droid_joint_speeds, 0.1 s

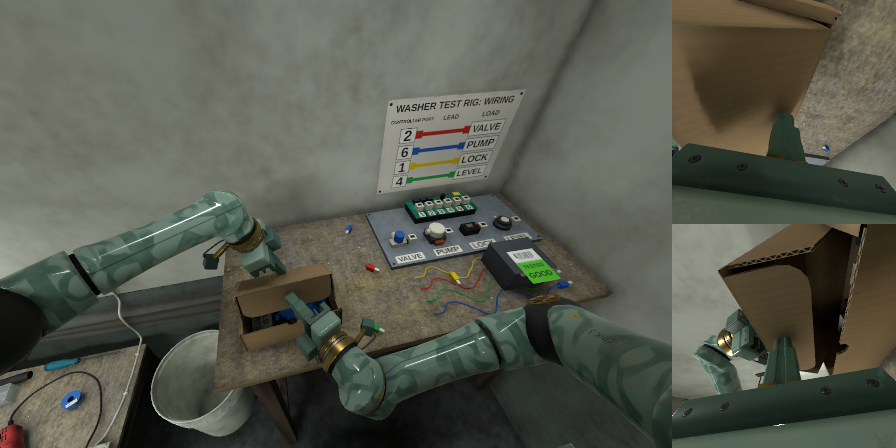R joints 47 30 -101 108 -37 -74 39, 440 -3 135, 88 47 -3, -4 2 -100, 0. L joints 74 17 -83 71 104 -77 -16, 541 15 116, 5 -36 -93, 100 4 4, 0. Torso joints 391. Base. Head -13 42. Camera 128 -19 615, 72 -17 -67, -23 -97 0

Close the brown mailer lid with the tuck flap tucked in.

[-0.14, -0.05, -0.03, -0.17, -0.19, 0.00, 0.14, 1.00, -0.03, 0.08, -0.08, 0.25, -0.29, 0.14, 0.18, 1.00, -0.001, 0.000, 0.000, 0.00, 0.00, 0.00]
